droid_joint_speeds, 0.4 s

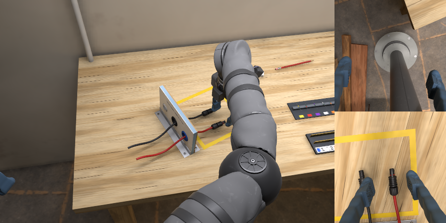R joints 90 55 -99 53 -118 95 -151, 617 -584 919, 5 -8 -100, -86 -51 0, 54. L joints 116 15 -86 114 -98 109 -142, 339 -26 1138, 0 0 -100, -44 -90 0, 124. Camera 96 -380 1638, 60 -3 -80, -4 -100 0

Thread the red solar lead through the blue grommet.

[0.30, 0.01, -0.08, 0.02, -0.09, 0.30, -0.14, 0.51, 0.00, 0.00, 0.00, 0.00, 0.00, 0.00, 0.00, 0.00]
